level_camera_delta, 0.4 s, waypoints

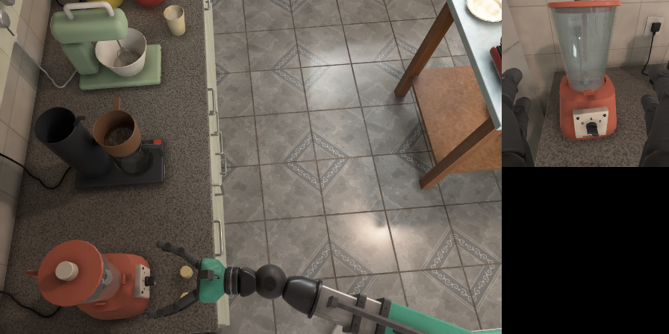R -214 874 98, -100 9 3, 3 0 100, 126, tips 18 -74 147, 18 74 147, -18 74 147, -18 -74 147. Camera 1095, -1 92 39, 100 1 0

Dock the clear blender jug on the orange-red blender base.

done
